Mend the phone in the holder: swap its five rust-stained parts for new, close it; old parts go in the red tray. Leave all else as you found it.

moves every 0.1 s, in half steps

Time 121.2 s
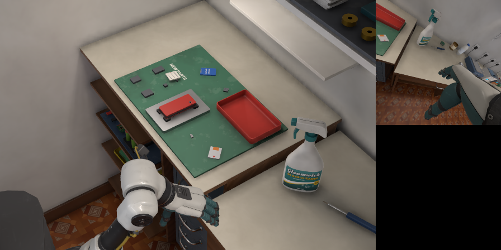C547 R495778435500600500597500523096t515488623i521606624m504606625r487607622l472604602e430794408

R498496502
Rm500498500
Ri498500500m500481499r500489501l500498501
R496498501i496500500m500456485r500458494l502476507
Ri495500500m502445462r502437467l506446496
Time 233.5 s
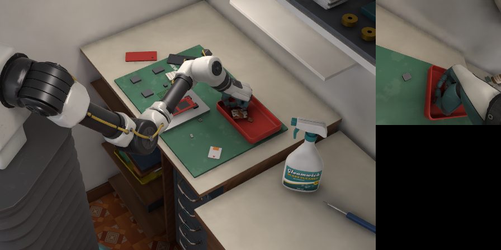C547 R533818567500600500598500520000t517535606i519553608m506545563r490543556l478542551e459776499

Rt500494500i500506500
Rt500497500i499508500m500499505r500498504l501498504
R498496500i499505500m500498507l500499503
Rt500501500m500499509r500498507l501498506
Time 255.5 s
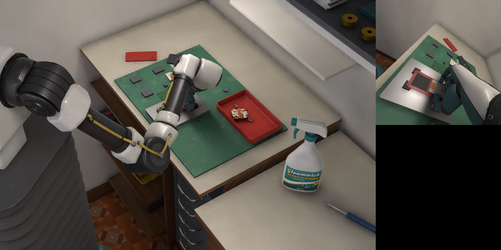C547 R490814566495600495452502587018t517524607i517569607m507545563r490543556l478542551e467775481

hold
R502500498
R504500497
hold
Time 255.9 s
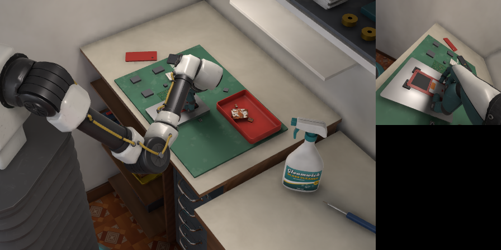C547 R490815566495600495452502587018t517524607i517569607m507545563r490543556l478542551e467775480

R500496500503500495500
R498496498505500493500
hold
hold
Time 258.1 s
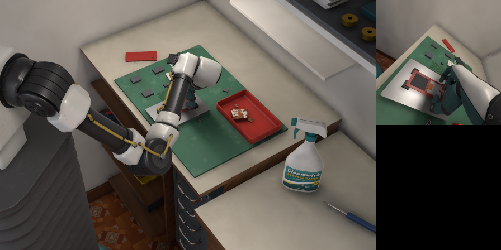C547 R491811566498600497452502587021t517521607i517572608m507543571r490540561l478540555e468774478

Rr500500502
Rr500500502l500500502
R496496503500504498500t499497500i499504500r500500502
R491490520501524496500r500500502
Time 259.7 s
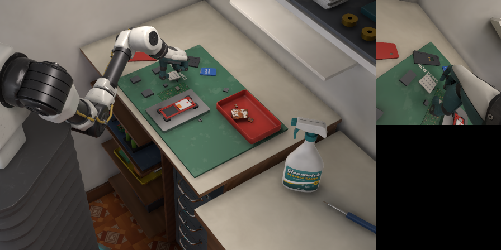C547 R482811599507599489581501559027t516518607i516576608m507544574r490540566l479539559e424777520

R489510538497544494500
R493504519499524496500
hold
R498496498500502500500
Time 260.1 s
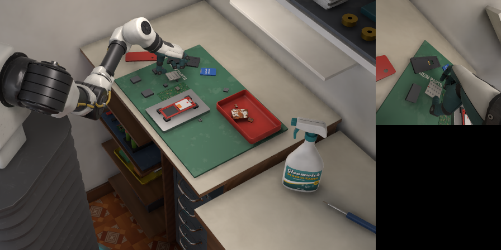C547 R481813605507599486591499541027t516518607i516576608m507544574r490540566l479539559e423772528

hold
hold
hold
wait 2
R496508499496502499500
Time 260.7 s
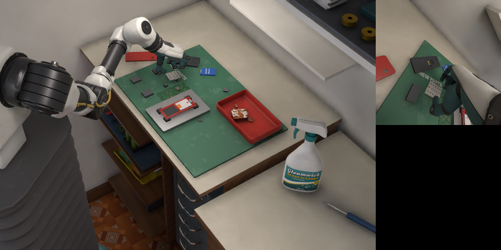C547 R481813605506599486591500541027t516518607i516576608m507544574r490540566l479539559e423771528

R495518497493504497500
R495522497493504497500
R497516496
R500510498
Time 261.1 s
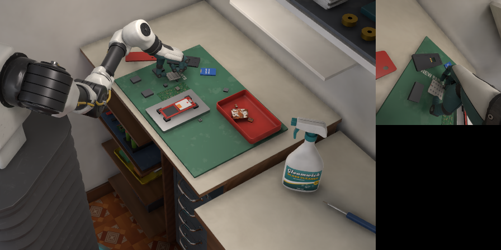C547 R481817604507598482592500539027t516518607i516576608m507544574r490540566l479539559e423771529

R499508496
hold
hold
hold
Rt501505500i501495500
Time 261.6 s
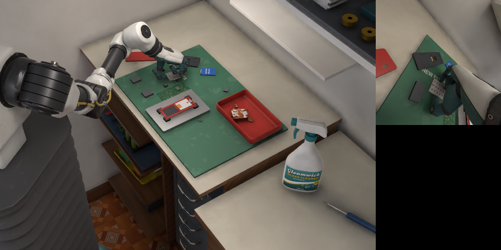C547 R481818604507598482592500539027t516518607i516576608m507544574r490540566l479539559e423771528

Rt501506500
Ri501495500
Ri500495500
Rt500498499i500499499
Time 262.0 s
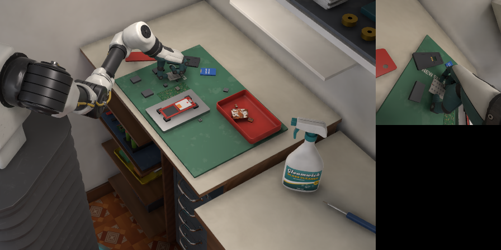C547 R481818604507598482592500539020t517522607i517571608m507544574r490540566l479539559e423771528

Rt499501499i500497499m500500499r500500498l500500499
Rm500500497r500500497l501500497
R498494500t500505499i501495499
R498490498t501506499i501494499m500500497r500500497
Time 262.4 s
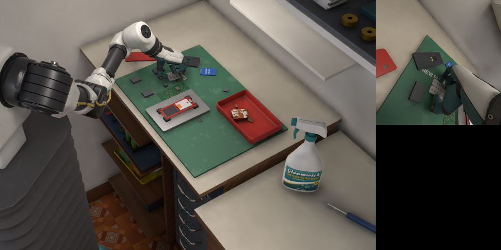C547 R481818604507598482592500539021t516521607i517571607m507544572r490540564l479539557e423771528

R498484498508500503500t501506498i501493498m500500497r500500497l500500498
R499480496517500506500t501507498i501492498m500500497l500500498
R501476494526500511500m500500497r500500497l500501498
R501472494528500512500m500500497l501501498
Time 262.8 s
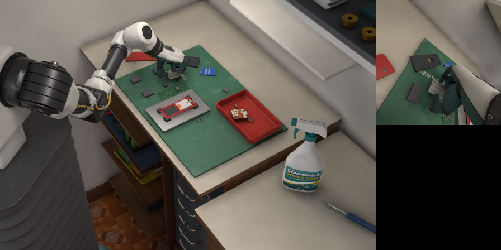C547 R481816604505599489592500539020t517521607i517570608m507544568r490540561l479539555e423774525

R499478496520500509500m500500497r500501497l501501498
R498488498
Rm500501497l500501498
hold
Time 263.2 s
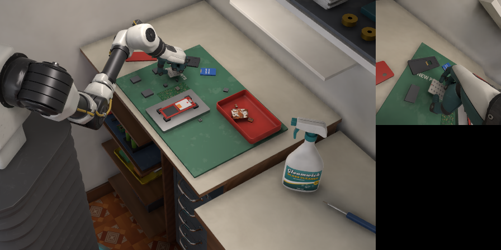C547 R481813604500600500592500539020t517521607i517570608m507544564r490541558l479541552e423776522

Rt499507498i501492497r499501499l499501499
R500494488500502498500
R505492467500508500500
R516490439500516500500r500501499
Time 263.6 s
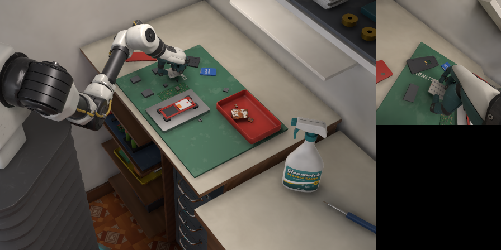C547 R481813602500600500593500538021t517521607i517570608m507545563r490541557l478542551e423777521

R524488416500522500500
R528488399500526500500
R529488393500528500500
R529488391500528500500
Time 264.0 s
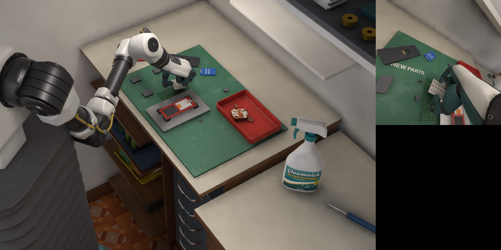C547 R487811584500600500597500522021t516521607i517570608m507545563r490542556l478542551e425783510

R531490391498528498500
R531492389498528498500
R531496391498530500500
R531500393500530500500
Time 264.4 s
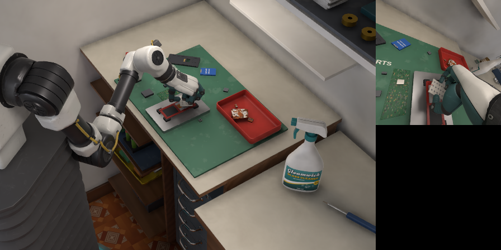C547 R493810563500600500600500504021t516521607i517570608m507545563r490542556l478542551e430788496

R530508395500528500500
R525514406498524500500
R521518422498520500500
R516520443498516500500
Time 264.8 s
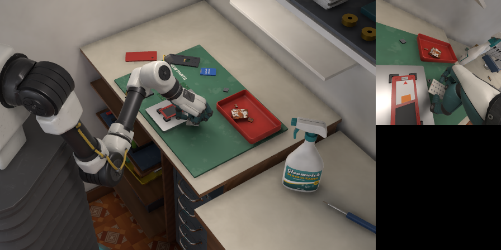C547 R499813545500600500599500487021t516521607i517570608m507545563r490542556l478542551e437789481

R509522462500510500500
R505520477500506500500
R502516486500504498500
R501514490
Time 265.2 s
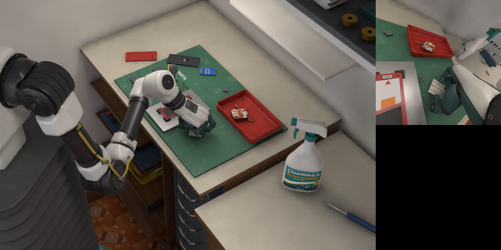C547 R501817539500600500598500482021t516521607i517570608m507545563r490542556l478542551e439789475

R499512494498502500500
R500506498
hold
hold
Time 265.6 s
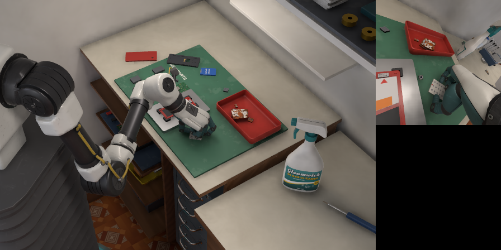C547 R501819538500600499598500481021t516521607i517570608m507545563r490542556l478542551e439789474

Rt500504499i500496499
Rt500501500i500500501
Rt500498500i500502500
Rt498495500i499505500
Rt499494500i499507499m500499503r500499502l500500501
Rt500497499m500499506r500497503l501498505
Rt501500499i500502499r500499506l500499503
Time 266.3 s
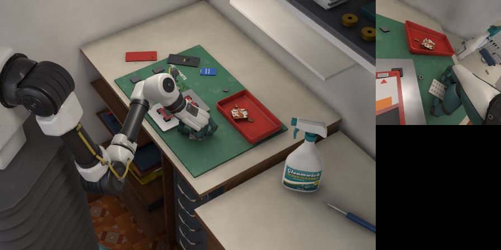C547 R501819538500600499598500481029t515516607i516577608m507544566r490541558l478541553e439789474

Rm500500506l501498505
R498496500m500500506r500500503l501499504
R498492500r500500502
R498486500r500500502
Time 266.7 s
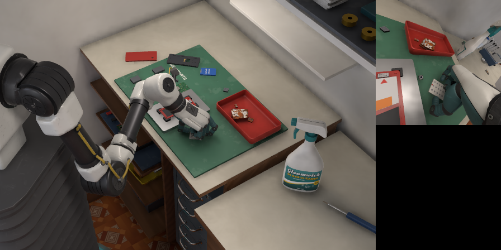C547 R501819538500600499598500481028t516517607i516577607m507543573r490540563l479539558e439789474

R498480500r500500502l500500501
R509476505502490500500r500500502l500500501
R526474512500472500500r500500502
R545472518500452500500
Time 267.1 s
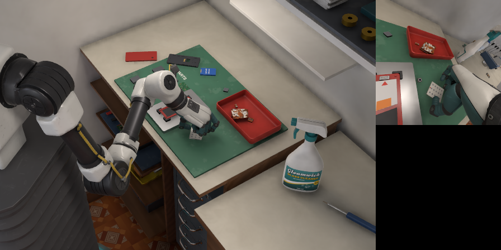C547 R503815539500600500599500488028t516517607i516577607m507544574r490540565l478539559e442788473

R556468524500434500500
R560468526500422500500
R556472524502418500500
R549480521502418500500
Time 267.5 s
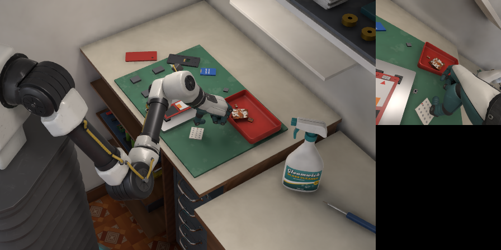C547 R514810544500600499594501535028t516517607i516577607m507544574r490540566l479539560e460780463

R541486518502418500500
R535492517502418500500
R526494514502418500500
R522496511502418500500
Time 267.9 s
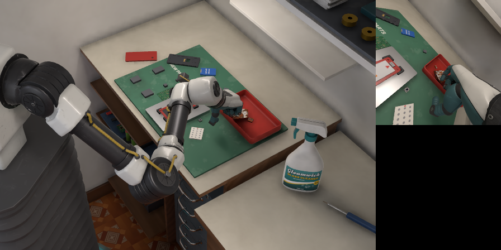C547 R521809547500600500568500574028t516517607i516577607m507544574r490540566l479539560e475765454

R515498506500418500500
R507498503500416500500
R500498502500416500500
R492498499502418500500
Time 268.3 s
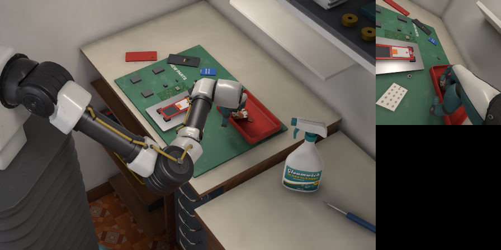C547 R524809548500600499513501599028t516517607i516577607m507544574r490540566l479539560e483755454

R483502496502418502500
R475504493502416502500
R466508491500416500500
R460510487500416500500
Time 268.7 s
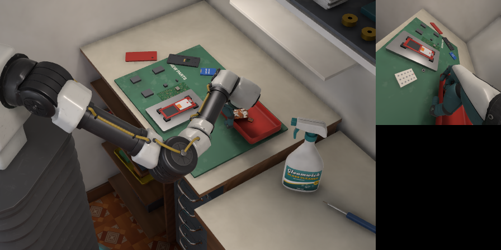C547 R520810547500600500460500592028t516517607i516577607m507544574r490540566l479539560e485756462

R453510484500418500500
R447510481500416500500
R440510476500416500500
R440508476500424500500
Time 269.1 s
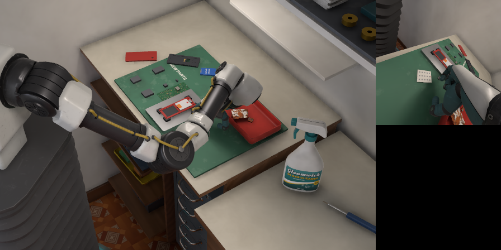C547 R511813543500600501418500558028t516517607i516577607m507544574r490540566l479539560e482760471

R444506478500436500500
R455504482498452498500
R462504485498462500500
R474502489498476500500
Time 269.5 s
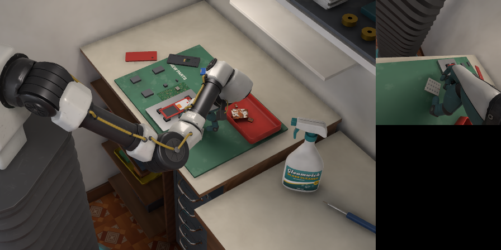C547 R502814540500600500403500525028t516517607i516577607m507544574r490540566l479539560e479764474

hold
hold
R498496498500500500500
hold
